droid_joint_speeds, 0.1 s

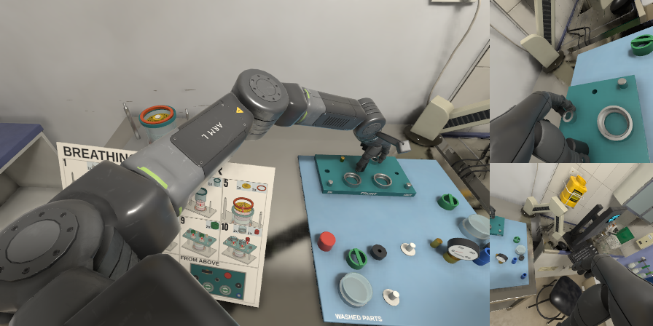R joints 121 65 -60 94 89 -115 28, 366 -388 483, 0 0 -100, 100 0 0, 96, tips 15 -12 123, 21 106 124, 4 106 125, -13 107 122, -28 104 102. L joints 91 13 -117 48 94 -35 24, 687 99 42, 1 0 -100, -95 30 -1, 73, tips 15 -5 126, 26 -92 127, 4 -94 125, -10 -40 59, -21 -39 53. Torso joints 379. Base. Head 41 45. Camera 54 52 552, 53 47 -71, 66 -75 0

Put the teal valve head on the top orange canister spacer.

[0.02, -0.01, 0.01, -0.02, 0.00, -0.02, 0.00, 0.00, 0.000, 0.000, 0.000, 0.000, 0.000, 0.000, 0.000, 0.000, 0.000, 0.000, 0.000, 0.000, 0.000, 0.000, 0.000, 0.19, 0.02, -0.19, 0.14, 0.14, 0.02, 0.06, 0.40, 0.000, 0.000, 0.000, 0.000, 0.000, 0.000, 0.000, 0.000, 0.000, 0.000, 0.000, 0.000, 0.000, 0.000, 0.000, -0.008, 0.000, 0.000, 0.00, 0.00, 0.00]
